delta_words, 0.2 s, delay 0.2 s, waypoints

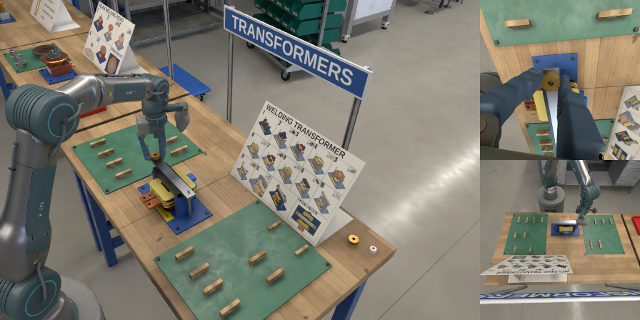R -233 796 987, 0 100 0, 95 0 30, 31. Base. Camera 929, 3 63 77, 100 -4 0

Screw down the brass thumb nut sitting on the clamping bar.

R right 1 up 1 near 8 cw 32 close 10 B500499500
